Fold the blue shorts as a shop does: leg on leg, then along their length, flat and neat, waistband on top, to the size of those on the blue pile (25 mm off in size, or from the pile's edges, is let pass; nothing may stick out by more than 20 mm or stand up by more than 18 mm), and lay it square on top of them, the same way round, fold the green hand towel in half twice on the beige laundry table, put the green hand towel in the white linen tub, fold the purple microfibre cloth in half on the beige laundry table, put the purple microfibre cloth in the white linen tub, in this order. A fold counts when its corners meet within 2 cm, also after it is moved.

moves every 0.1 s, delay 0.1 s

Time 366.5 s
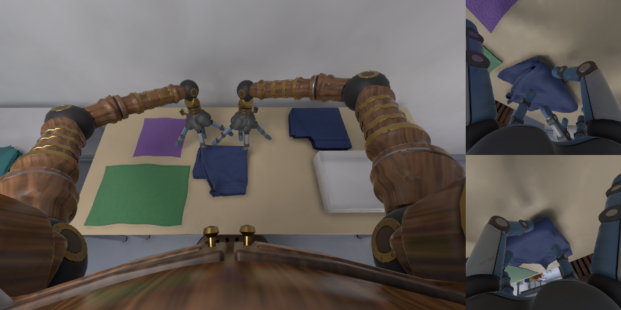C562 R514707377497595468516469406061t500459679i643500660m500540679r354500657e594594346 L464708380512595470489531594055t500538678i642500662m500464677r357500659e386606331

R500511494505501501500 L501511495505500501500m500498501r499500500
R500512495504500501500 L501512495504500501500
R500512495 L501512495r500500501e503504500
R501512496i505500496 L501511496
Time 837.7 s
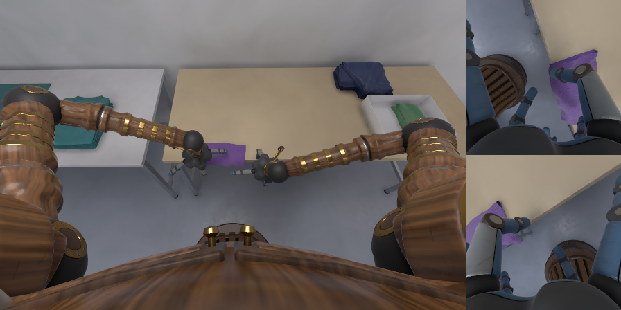C562 R536719348492588546517547413079t500450679i646500658m500549679r354500657e632607317 L459713352493598516459483589046t500533678i646500657m500467679r354500658e375590332

R496500502501500501500t500498500m500502500 L492497501500502500500m500501499
R494501504502499501500 L488497502500504500500t500497499i498500502m500506498r501500501e493488499
R494501504t500498500m500502500 L485496503499505500500t500499500i501500500m500501500r499500500e492484499
R493500505502499500500t500498500m500502500 L483495504499505499500t500497499i499500501m500505498r501500501
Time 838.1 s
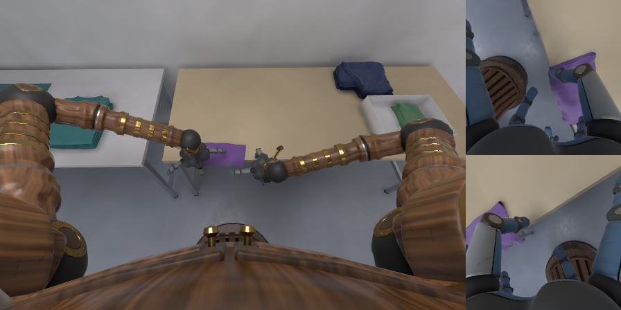C562 R534720349491588547517548414082t500449679i646500658m500551679r354500657e631607317 L456712352493598516462483591044t500532678i646500658m500469678r354500658e373587332

R491500506503499500500t500498500m500502500 L481496504500506499500t500500501i500500499m500499501r500500499
R490501506503499501500t500497500m500503500 L480496504500507500500t500499500i499500500m500503499r501500500
R489501506503499501500t500498500 L480495505499507500500t500495498i499500501m500508497r502500501
R489501507503499501500t500497500m500504500 L481496505499507500500t500499500i504500496m500501500r496500496
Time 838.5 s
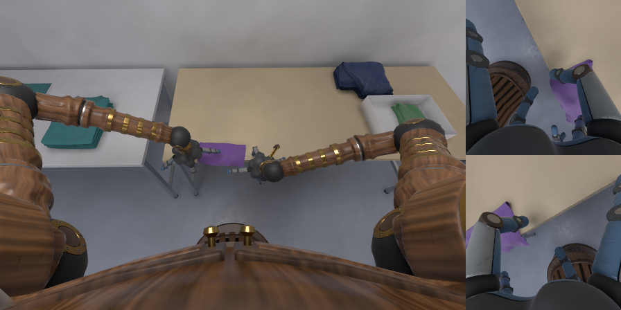C562 R531720352490586550518551416087t500446679i646500658m500553679r354500657e629609318 L448710355495599516471484594040t500531678i641500662m500471678r358500661e368580329

R488501508503499501500m500502500 L482498506500508500500t500497499i504500497m500503499r496500496e490493492
R487501508503499501500t500496500m500504500 L483498506500508500500t500501502i505500495m500496503r492500493e489497490
R487501507503498501500t500498500m500502500 L483498506499508500500t500499500i504500496m500501500r494500494e487499488
R487501507503498501500t500495500m500505500 L484498506499509500500t500495498i498500501m500507497r497500498e486502486
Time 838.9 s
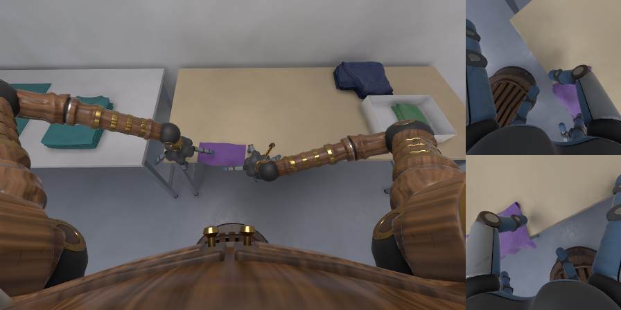C562 R525721356488584553519555418094t500442679i646500658m500557679r354500657e625612320 L440709358497599515482485597034t500528678i643500660m500474677r360500663e363575326

R488501507503499501500t500498500m500502500 L485499505500509500500t500501500i502500499m500499500r495500496e485505484
R488501507503499500500t500495500m500506500 L486499505500508500500t500502501m500496502e491501490
R488500507503499500500t500498500m500502500 L486499506500508500500
R488500506502499501500t500495500m500506500 L488499506500507500500e496493497
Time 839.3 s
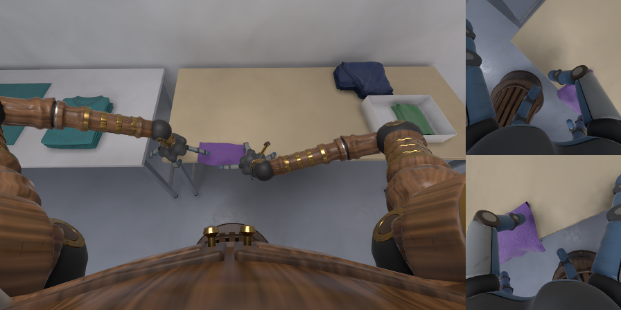C562 R520722360486581556521558421103t500438679i646500658m500561679r354500657e621615322 L433709361499599514495486599034t500528678i646500658m500474677r356500660e357576320

R488501505502499501500t500498500m500502500 L490499504500507500500t500499501m500500501e495498495
R489501505502499501500t500495500m500505500 L491499504500507500500t500498499i499500501m500504498r499500499e495502494
R491500504502499501500t500498500m500502500 L492499504500506500500t500499500i499500500m500501500r498500498e496502495
R492499504502499501500t500496500m500505500 L494499503500505500500i500499500e499501498
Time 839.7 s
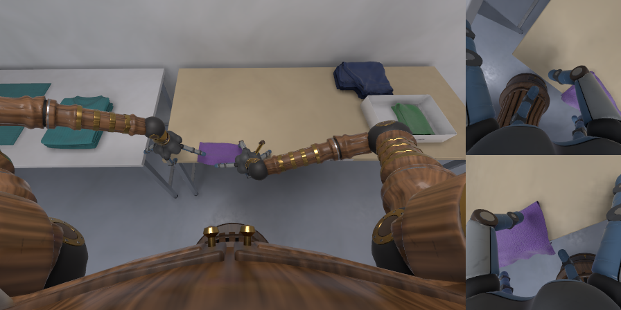C562 R514722363485580559521561423111t500434679i646500658m500565679r354500657e617617323 L428709363501599514507486599035t500527679i646500657m500473679r356500660e355574317

R492500503t500498500m500503500 L497499502500505500500i501500499r497500497e501499501
R494500503501499500500t500497500m500504500 L498499502500504500500e500500500
R496500502 L498499502500503500500e498504497
Lr496500496e499505498
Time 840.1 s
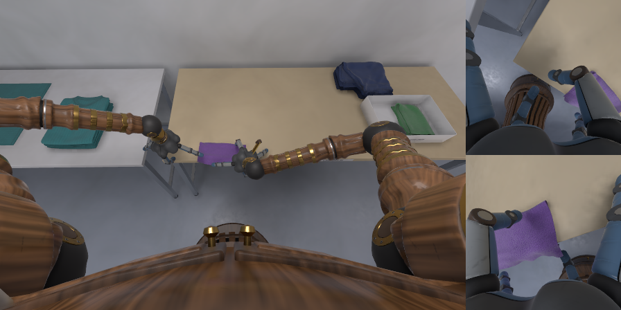C562 R511722365483578560522562425119t500431679i646500658m500569679r354500657e614619324 L426709365502599514514486598034t500527679i646500657m500473679r357500660e354574316

hold
hold
hold
hold
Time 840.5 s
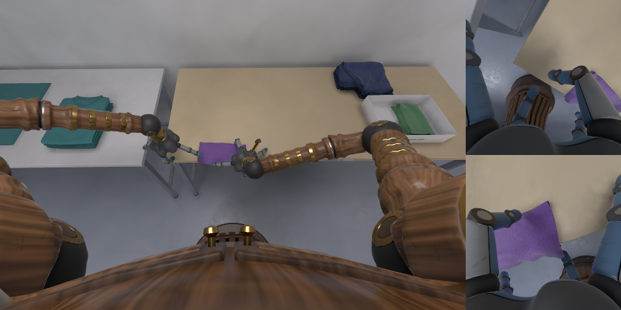C562 R510722366483578560522562425121t500429679i646500658m500571679r354500657e614619324 L426709366503599513515486598034t500527679i646500657m500473679r357500660e353574315

hold
hold
R501500499
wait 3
R500498499t500502500m500497500
R499497499t500506500i496500503m500492499r503500503
R499496499t500501500i500499500m500499500r501500500
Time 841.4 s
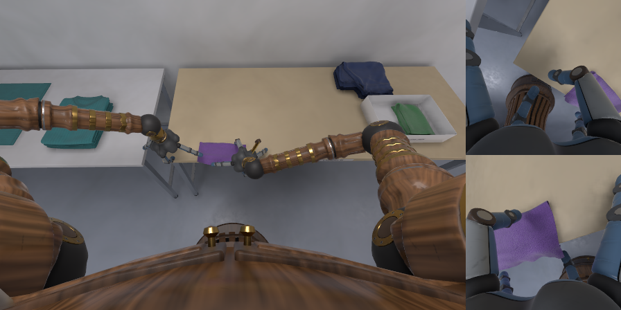C562 R510722366483578560522562425121t500430679i646500658m500570679r354500657e614619324 L426709365503599513515486598034t500527679i646500657m500473679r357500660e353574315

R499496498499500500500t500506499i498500502m500492499r502500501
R499497498t500501500i502500498m500499500r498500498
R499497498499500500500t500502500m500498500r496500496
R499496498498500500500t500501500r497500497
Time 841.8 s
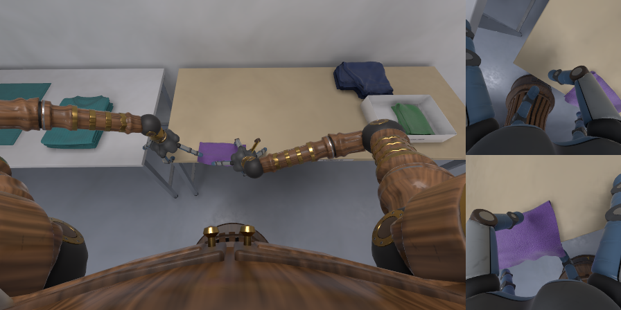C562 R510721365483579559522562424108t500435678i644500659m500564679r359500662e614618325 L426709365503599513515486598034t500527679i646500657m500473679r357500660e353574315

R499496498t500503500m500498500r496500496
R500497498498500499500t500502500i500500501m500496500
R500497498498500499500t500506499i498500502m500490498r497500497
R500496498497500499500t500503500i500500501m500497500r494500495
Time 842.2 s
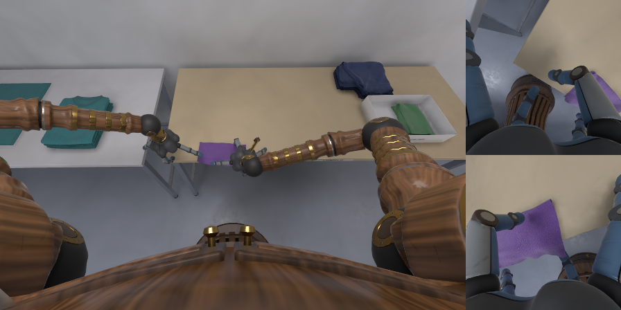C562 R509719364484581557523559423105t500437679i646500657m500562679r360500663e613617326 L426709365503599513515486598034t500527679i646500657m500473679r357500660e353574315

R501497496497500499500t500504500i499500501m500495500r495500496
R500497496497500499500t500501501i503500497m500500501r494500495
R500497497496500499500t500501500m500498500
R500496498496500499500t500506499i499500500m500491498r501500500
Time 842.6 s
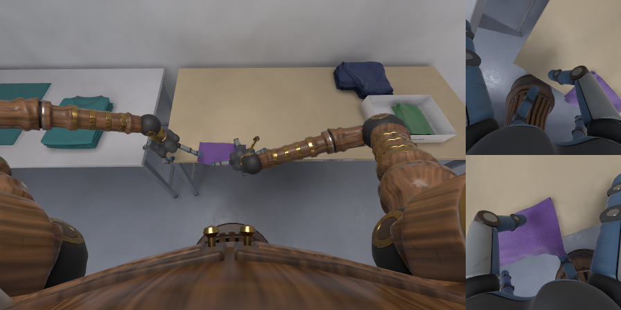C562 R509718363485583554523556420095t500442679i644500659m500556678r355500659e613615328 L426709365503599513515486598034t500527679i646500657m500473679r357500660e353574315

R501496498496500499500t500505500i503500497m500496500r499500499e499495503
R501496498496501499500m500497501
R501496499496501499500m500500501
Rt500506499i503500498m500491498r499500499
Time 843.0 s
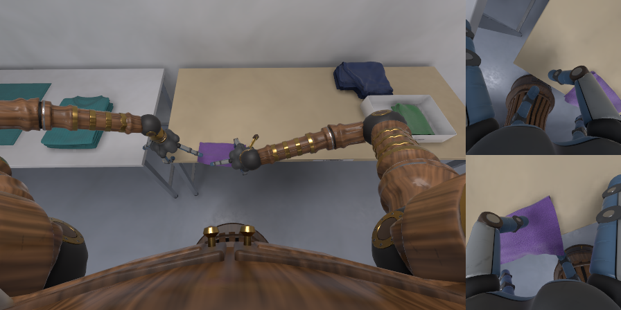C562 R509717363487587548524550417085t500447679i641500662m500552678r357500660e613613329 L426709365503599513515486598034t500527679i646500657m500473679r357500660e353574315

Rt500502500i504500496m500497500r498500498
Ri504500496m500502501r497500497
hold
Rr496500496
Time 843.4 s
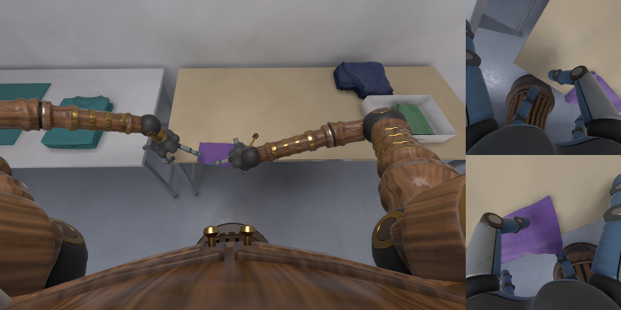C562 R509717363487588546524548416079t500449678i644500659m500548678r357500661e612612330 L426709365503599513515486598034t500527679i646500657m500473679r357500660e353574315

hold
Rr496500496
R501499499499500500500t500501500m500497499r497500497
R501498499498501499500t500505499i497500503m500491498r499500499
R502497500496501499500t500504500i501500500m500495500r497500497
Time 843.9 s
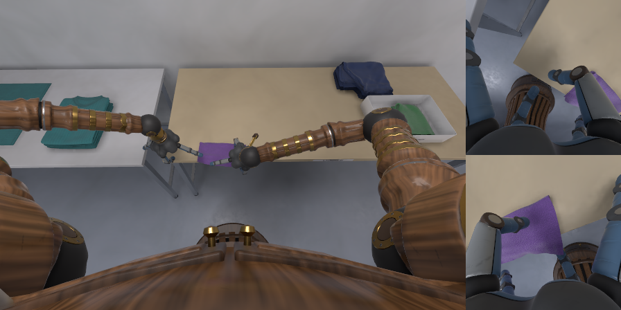C562 R509717363487588546524548415082t500449679i646500657m500551679r357500661e612611331 L426709365503599513515486598034t500527679i646500657m500473679r357500660e353574315

R501497500496501499500t500502500i500500501m500497500
R501496501496501499500t500505499i497500502m500493498r498500498
R501497502496501499500t500503500i500500499m500498500r495500496
R502497503496500499500t500503501i502500498m500497501
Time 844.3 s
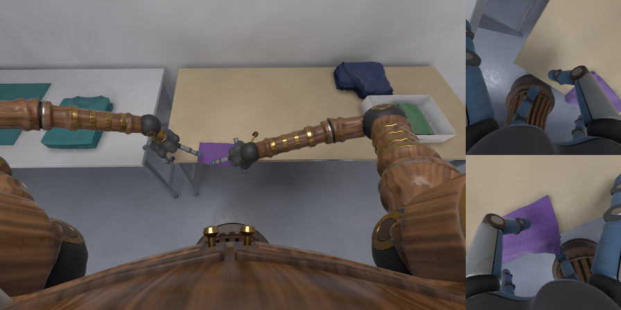C562 R509716363490591541523542412070t500454678i644500659m500544678r359500662e611609332 L426709365503599513515486598034t500527679i646500657m500473679r357500660e353574315

R502498503496500499500t500502501
R501498503496501499500t500504501m500497501
R501499502496501499500t500501500m500498500
R502499502496501499500t500506498i497500503m500492497r500500499
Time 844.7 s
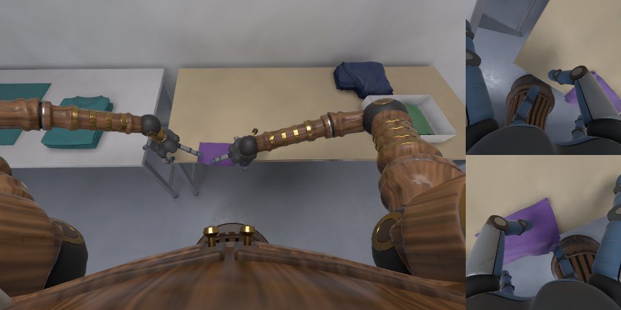C562 R510715364491593535523536410063t500458679i646500657m500541679r356500659e610606335 L426709365503599513515486598034t500527679i646500657m500473679r357500660e353574315

R502499503496501499500t500503500i500500501m500498500r498500498
R502499504496501499500t500504501m500497501
R502499503497501499500t500503501m500498501
R502500503497500499500t500505500m500496500
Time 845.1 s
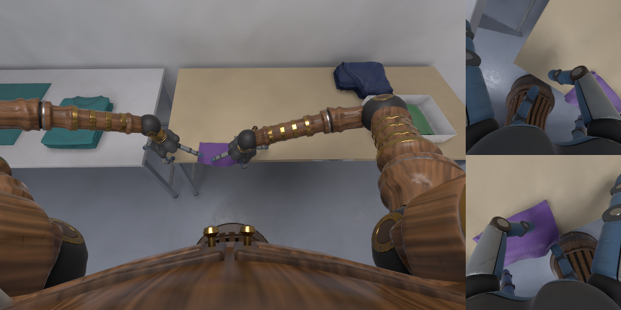C562 R510715366493595529522530407055t500462679i646500658m500537679r358500661e609604336 L426709365503599513515486598034t500527679i646500657m500473679r357500660e353574315

R502500503496500499500t500503499m500496499
R501500503496500499500t500506498i499500501m500491497r500500499
R501500502497500499500t500504500i502500498m500496500r497500497
R502501502497500500500t500503501i502500498m500498501
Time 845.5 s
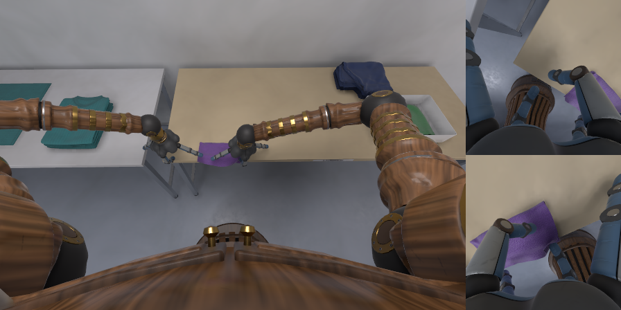C562 R511716367495597524522525406044t500468678i644500659m500531678r358500661e607602338 L426709365503599513515486598034t500527679i646500657m500473679r357500660e353574315

R502501502498500500500t500500501m500501502
R502501502498500499500t500504498i501500499m500495498r497500497
R501501502497500499500t500502500i502500498m500498500r496500496
R501500502t500502499m500497499r496500496
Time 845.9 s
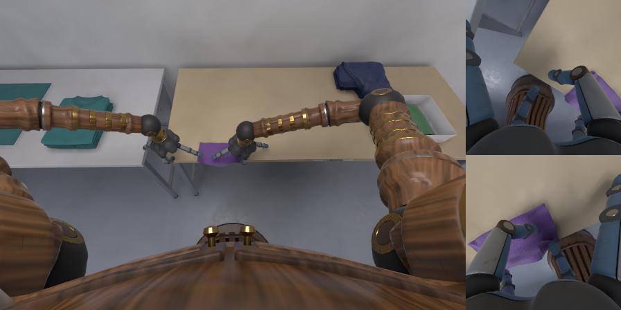C562 R511716368496598520522521405038t500471678i643500660m500529678r358500661e606601339 L426709365503599513515486598034t500527679i646500657m500473679r357500660e353574315

Rt500506497i500500499m500491496r498500498
Rt500499501i503500497m500501501r495500496
Rt500502499i502500498m500496498r496500497
Rt500507497i500500499m500490495r500500499
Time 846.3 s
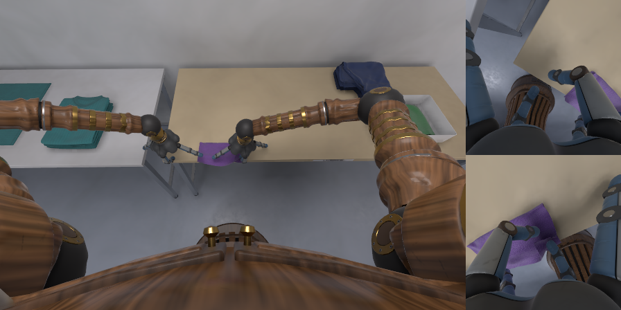C562 R511717369496598518522519404027t500476677i640500662m500523676r360500663e606601339 L426709365503599513515486598034t500527679i646500657m500473679r357500660e353574315

Rt500499501i505500495m500501501r497500497
Rt500502500i504500497m500497500r501500501
Rt500496503i508500493m500507504r496500497
Rt500501500i505500495m500499500r500500499
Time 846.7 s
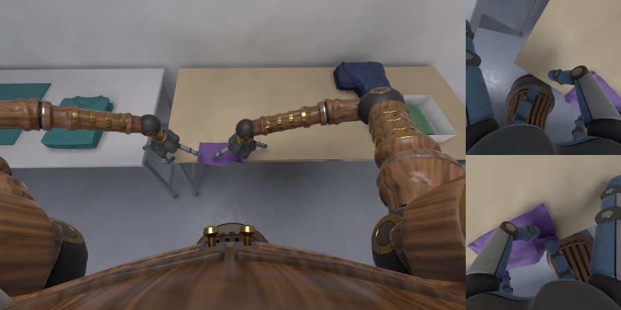C562 R511717369496598519522519404024t500477677i640500663m500521676r356500660e606601339 L426709365503599513515486598034t500527679i646500657m500473679r357500660e353574315

Rt500497502i504500496m500505503r498500498
Ri502500498
hold
hold
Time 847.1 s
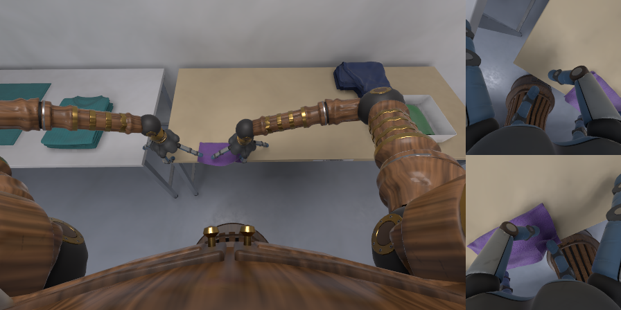C562 R511717369496598519522519404029t500475679i645500658m500524678r355500658e606601339 L426709365503599513515486598034t500527679i646500657m500473679r357500660e353574315

Rm500501500
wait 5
R502501498t500499500m500501500
R503502498501499500500t500498500m500502500
R503502498
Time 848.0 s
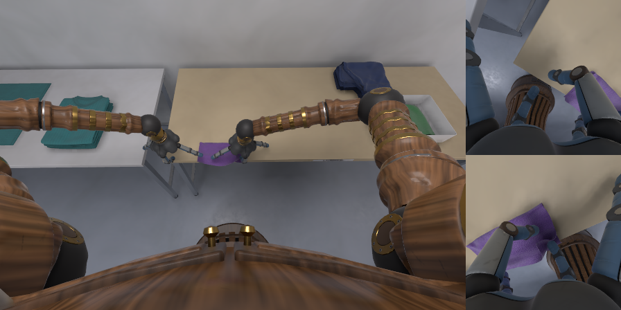C562 R512717369496598519523519404032t500474679i646500658m500526679r354500657e606601339 L426709365503599513515486598034t500527679i646500657m500473679r357500660e353574315

R503502498
R502502499
R502502500499500500500
R501502500496500499500
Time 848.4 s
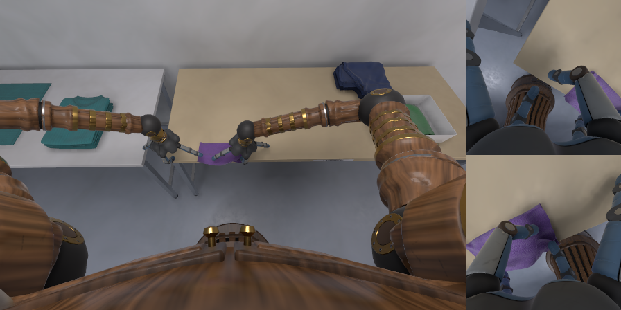C562 R512718369496598519523519405035t500472679i646500658m500527679r354500657e606602339 L426709365503599513515486598034t500527679i646500657m500473679r357500660e353574315

R501502500495501499500
R501502500494501499500
R501502500494500498500m500502501
R500501501494500498500
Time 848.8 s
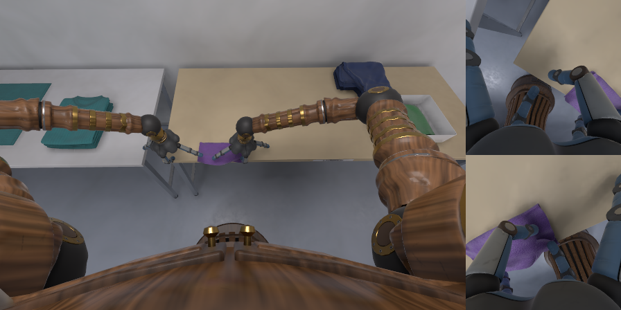C562 R513719369498599511523511403033t500472679i646500658m500526678r354500657e605601340 L426709365503599513515486598034t500527679i646500657m500473679r357500660e353574315

R500501500495500499500m501504502
R501501500496500500500
R501501500497500500500m500504502
hold
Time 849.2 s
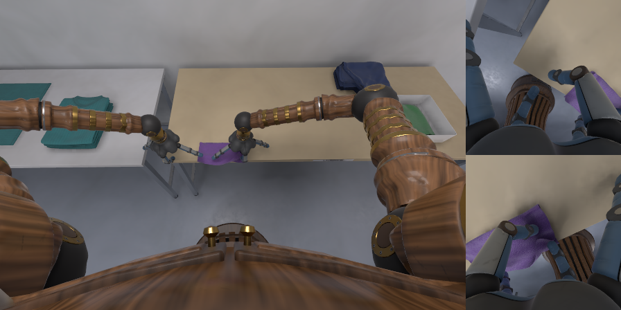C562 R512719369499600503523504403034t500473679i646500658m500526678r354500657e602600341 L426709365503599513515486598034t500527679i646500657m500473679r357500660e353574315

Rm500505502
hold
R501501498
Rm500505502
Rt500499500
hold
Rm500505503
hold
Rt500498500m500507503
R501501500m500508503
R501501500500500499500m500509503
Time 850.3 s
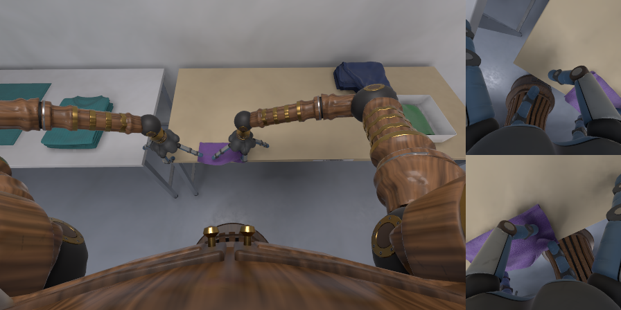C562 R512719369499600503523503403035t500471679i646500658m500527679r354500657e602600342 L426709365503599513515486598034t500527679i646500657m500473679r357500660e353574315

R500501501t500498500m500510502
R500502501500500500500m500510502
Rt500497500m500511502
R501501500m500511502
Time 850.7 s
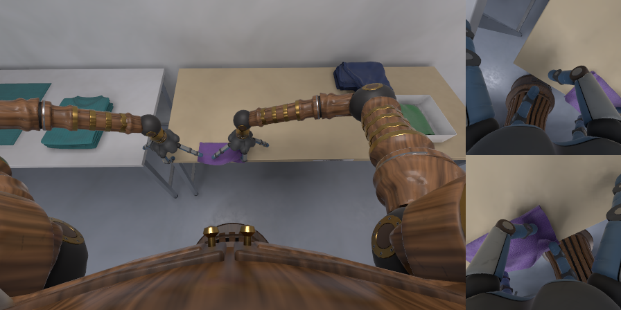C562 R512719370500600502523502403042t500469679i646500658m500531679r354500657e601600342 L426709365503599513515486598034t500527679i646500657m500473679r357500660e353574315

R500501501t500496500m500512502
Rt500496500
Rt500498500
R501501499t500503499m500499500
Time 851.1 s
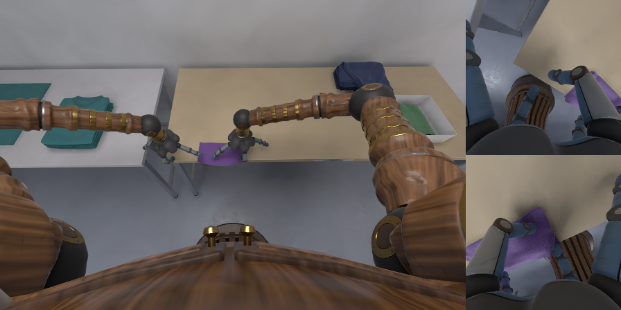C562 R512719371500600502523502403052t500466678i646500658m500537678r354500657e600600342 L426709365503599513515486598034t500527679i646500657m500473679r357500660e353574315

Rt500510497i495500504m500487496r505500504
Rt500516493i493500506m500476490r507500506
Rt500517492i492500506m500474487r508500506
Rt500490504i504500497m500509504r496500497
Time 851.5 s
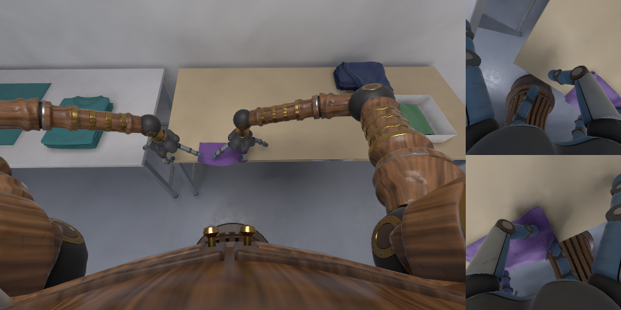C562 R512720371500600502523502403031t500475675i642500661m500526675r358500661e600600342 L426709365503599513515486598034t500527679i646500657m500473679r357500660e353574315

Rm500518509
Rt500486506i506500495
hold
Rt500497501
